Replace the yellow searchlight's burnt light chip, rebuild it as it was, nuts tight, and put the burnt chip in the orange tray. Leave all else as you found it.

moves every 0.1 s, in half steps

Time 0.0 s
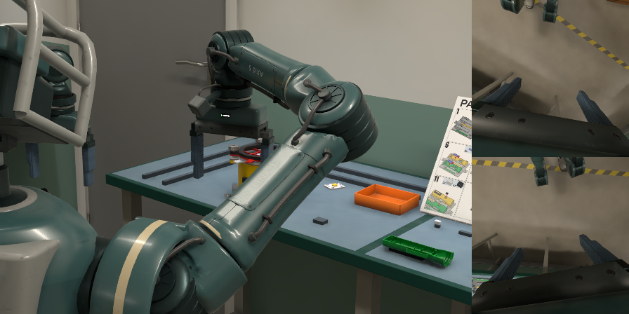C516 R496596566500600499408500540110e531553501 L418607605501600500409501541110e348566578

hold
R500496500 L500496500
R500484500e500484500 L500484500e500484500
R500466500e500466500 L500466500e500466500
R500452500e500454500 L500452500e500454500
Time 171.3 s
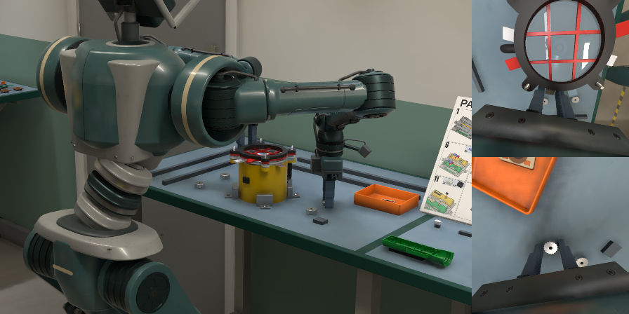C516 R555658713500600500503500400032e568574644 L507634747500600500416500446021e436575774

hold
hold
R500482500 L495498507
R500460500 L487494519
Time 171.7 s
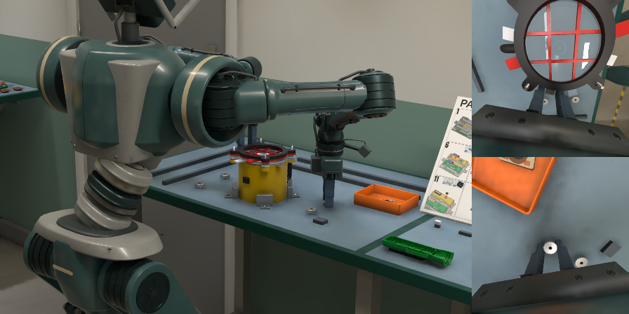C516 R556657713500600500503500400024e568574643 L507634747500600500416500446021e436575774

R500448500500480500500 L482484525
R500448500500450500500 L484472524500500500516
R500454500500428500500 L486456517500502500500
R500456500500416500500 L482442513500504500500
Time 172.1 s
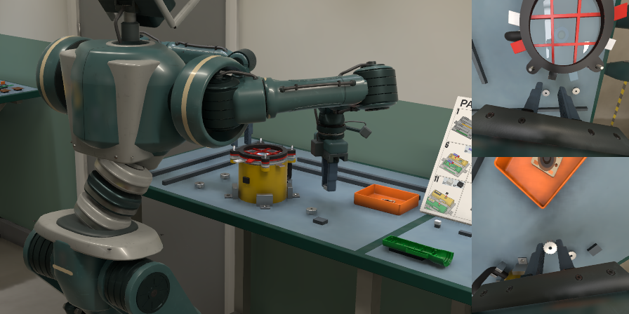C516 R555646713500600501533501406024e568569641 L503628752501600500416500446036e431573776

R500460500499412498500e499480493 L477452506500528500500
R500458500499412498500e499482496 L474472501501562502500
R498460501498412501500e499484496 L469490494500582503500
R500460500498410501500e499488496 L465496493498588501500
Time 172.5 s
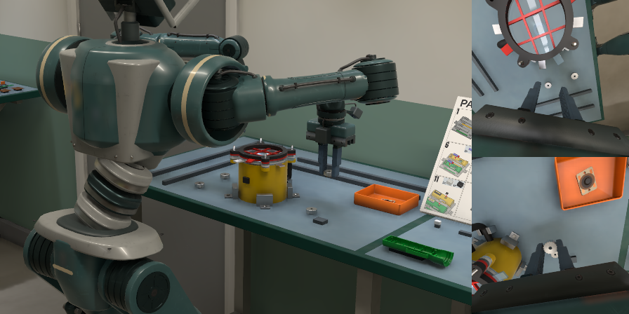C516 R555637713500600500583500444024e568566640 L498621752500600500402500481037e426569777

R500460500500410500500e499488493 L462500492498588501500
R500458500502410499500e499488493 L462500492500590500500
R500458500500410500500e497484497 L462500492500590500500
R498462501499410498500 L464500491500588503500
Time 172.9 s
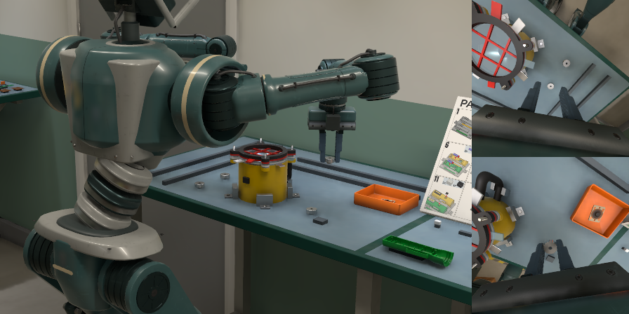C516 R555630713500600500600500498024e567563638 L491621751501600500407501537037e420570779

R495464504499410498500 L464502491500590503500
R494466505500410500500 L468504493498590501500e471504506
R492470509500410500500 L471510493500590500500e473500505
R489474512500410500500 L474512493500588500500e477506504
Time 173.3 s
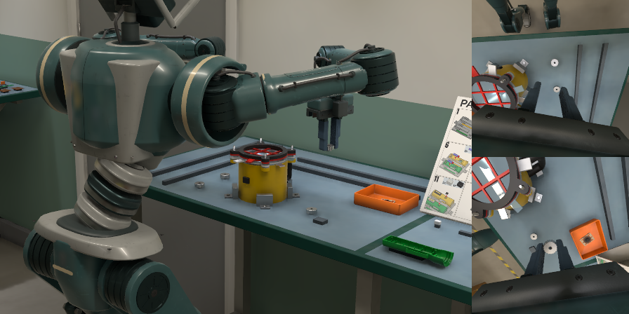C516 R554621714500600500576500565024e567561639 L483622749500600500455500589037e414571780

R486478514500410500500 L472520495500574500500e478516502
R484480516500410500500 L472532495498554501500e478520502
R481484518500410500500e497498513 L478560495500532503500e481528503
R478488521500412500500e495498525 L486588496e490540501
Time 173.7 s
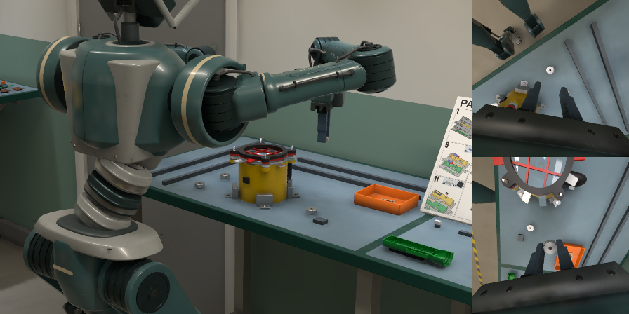C516 R551617717500600500521500598024e566561643 L478629748500600500495500600037e410576781

R475492523499410498500 L492602496500502500500e496548498
R472494526499410498500 L496598498
R472496529500410500500 L497580500
R472498529500410500500 L500558500
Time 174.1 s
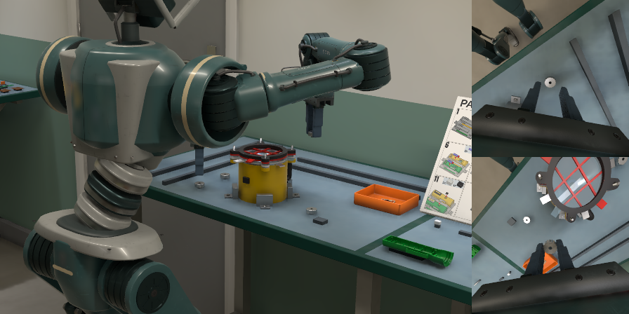C516 R546616722500600500465500594024e565561649 L476648748500600500496500600037e409585780

R471498527500410500500 L500534500
R469498529500410500500
R470498530500410500500e489500533
R472500529500412500500e487498534
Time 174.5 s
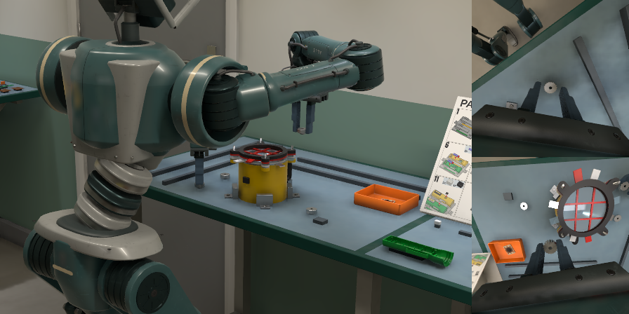C516 R539615729500600500411500545024e563562657 L476654748500600500496500600037e409587780

R473498527502418499500
R475498523502426499500
R484498516500450500500
R494500505500478500500
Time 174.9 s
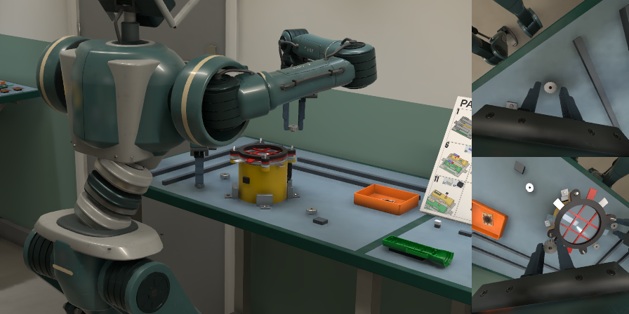C516 R534615733500600500400500499024e561562662 L476654748500600500496500600037e409587780

hold
R500500500
hold
hold
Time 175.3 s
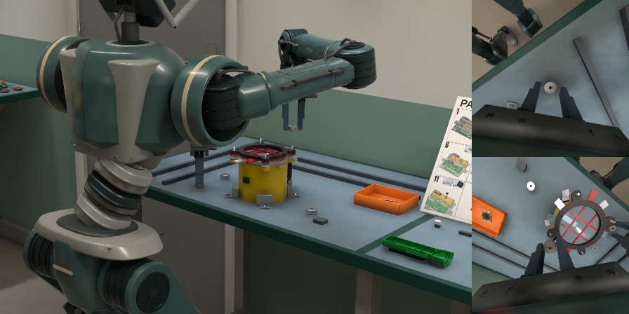C516 R534615734500600500400500494024e561562662 L476654748500600500496500600037e409587780

hold
R499512496 L500512500
R498526491 L500524500
R499532493 L500520500
R500528497
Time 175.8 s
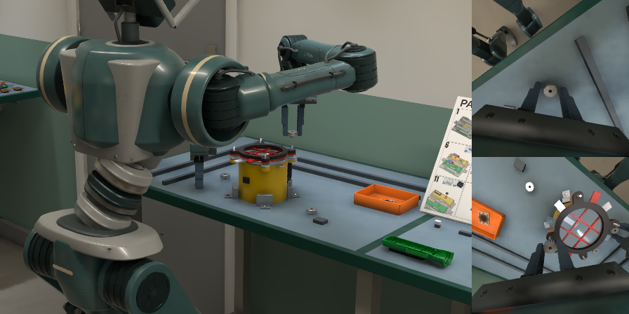C516 R534619732500600500400500494024e561564662 L476657748500600500496500600037e409589780

R500524500
R500520500
R500512500
hold
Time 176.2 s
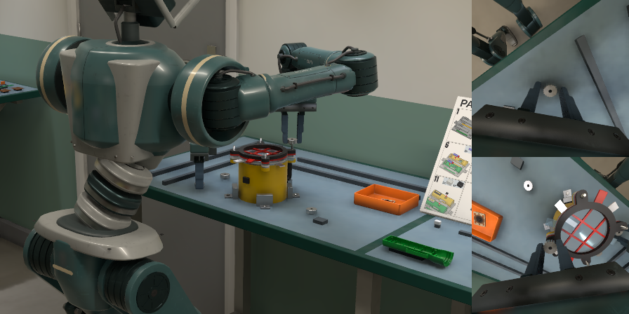C516 R534623732500600500400500494024e562566662 L476657748500600500496500600037e409589780

hold
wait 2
R502504499
R502508499
R500510500
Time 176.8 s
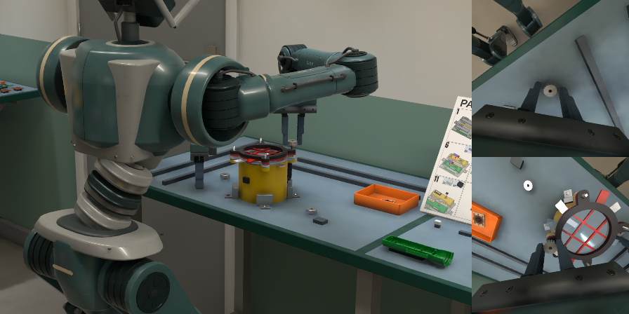C516 R534624732500600500400500494024e562567661 L476657748500600500496500600037e409589780

R500510500
R500510500
R500510500
hold
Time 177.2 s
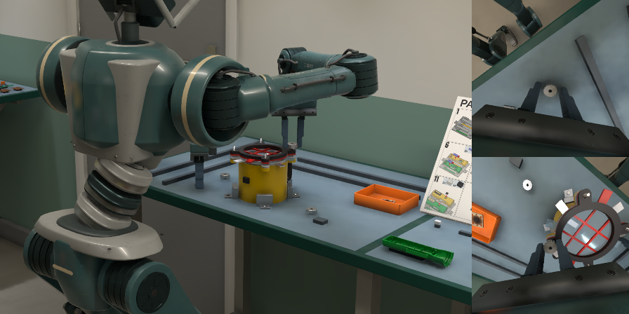C516 R534626732500600500400500494024e562568662 L476657748500600500496500600037e409589780

hold
R500502500498546501507 L500500500500500500462
R500500500498594501500e498492501
R500500500500616500500
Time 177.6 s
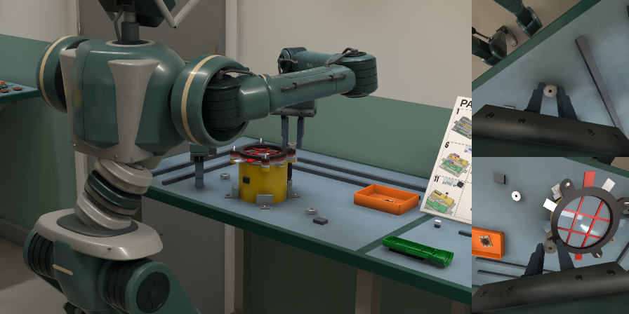C516 R534626732500600499407500536025e562567662 L476657748500600500496500600025e409589780

R500500500500618500500
R500500500501618502500
R500500500501618502500e499488498
R500500500501618502500
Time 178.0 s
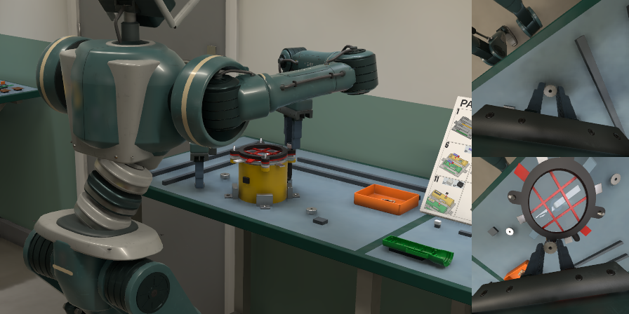C516 R534626732500600500467500594025e561565662 L476657748500600500496500600024e409589780

R500500500500618500500 L500496500
R500500500500618500500 L500478500
R500500500500618500500 L500456500500496500500
R500500500500616500500 L500440500500470500500
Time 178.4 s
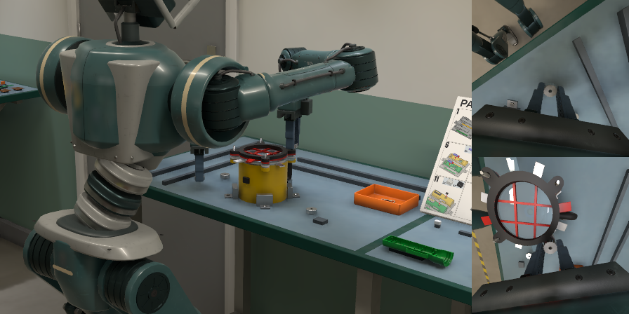C516 R534626732500600500549500587025e561564662 L476651748500600500492500600024e409587780

R500500500500618500500e497486500 L501432502500442500500e495468504
R500500500500618500500 L501432502500424500500e498464504
R500500500500618500500 L500432500500416500500
R500500500500618500500 L500436500500412500500
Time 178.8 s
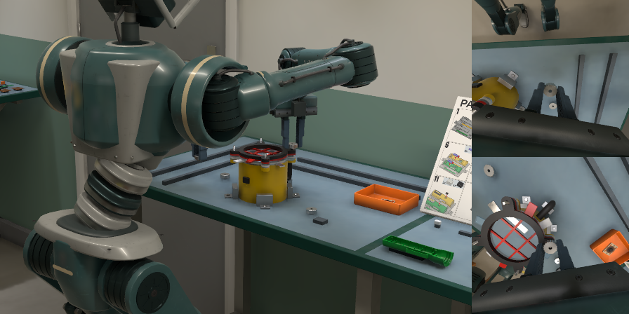C516 R534626732500600500598500521025e561562662 L476636748500600500441500581024e408580781

R500500500500618500500 L500436500500412500500
R500500500501618502500e497486500 L500434500500412500500
R500500500501616502500 L498436501500412500500
R500500500500620500500 L498442504500410500500
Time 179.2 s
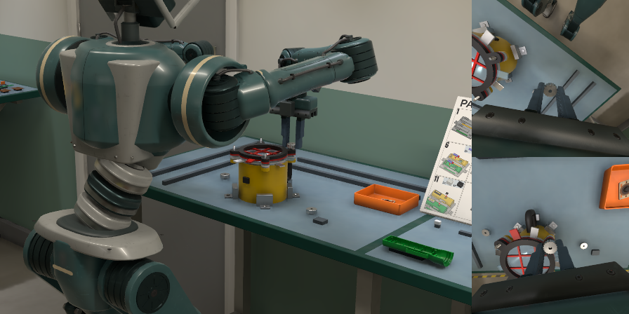C516 R534626732500600500580500440025e560559662 L476622748500600500404500529024e408575781

R500500500500618500500 L494448508500412500500e492466499
R500500500500618500500 L485454513500412500500
R500500500500618500500 L477460516500416500500
R500500500500618500500e494482502 L473472520500428500500
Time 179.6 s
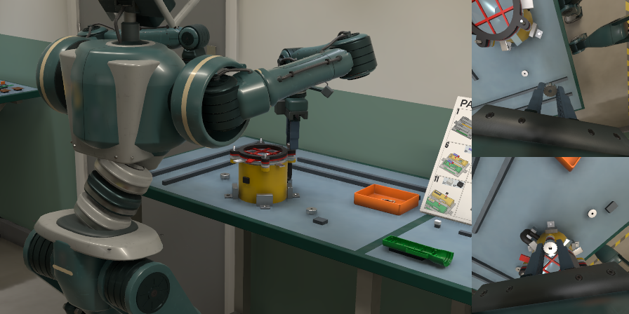C516 R534626732500600500507500400025e560557662 L473613751500600500405500468024e405569781

R500500500500618500500 L475484521500442500500
R500500500500618500500 L485494513500466500500
R500500500501610502500 L494498505
R500500500501570502500
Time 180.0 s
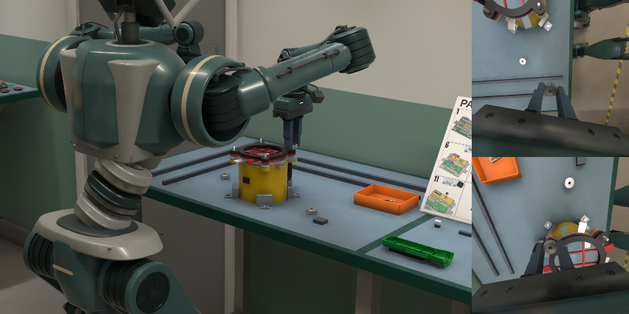C516 R534626732500600500434500425025e559554662 L470612753500600500414500449024e400568781

R500500500500528500500
hold
hold
R500500500500450500510
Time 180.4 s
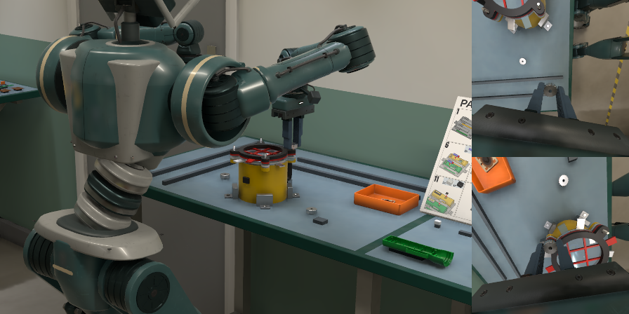C516 R534626732500600500430500429025e558554662 L470612753500600500414500449024e400568781

R500500500500400500507
R500500500500378500500
R500500500500376500500e503510500
R500500500499376498500
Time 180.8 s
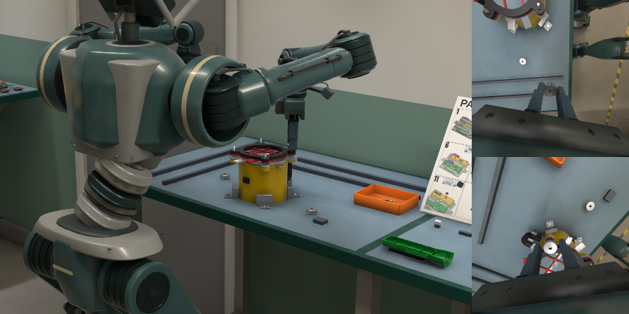C516 R534626732500600500512500401034e559557662 L470612753500600500414500450024e400568781

R500500500502376499500
R500500500500376500500
R502500499500378500500
R500500500500376500500
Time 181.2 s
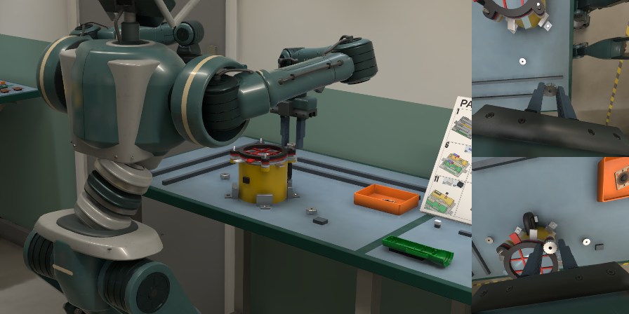C516 R534626732500600500585500448032e560560662 L470612753500600500414500450024e400568781

R500502500502376499500e502506499
R500500500502376499500
R500500500499378498500
R500500500499376498500
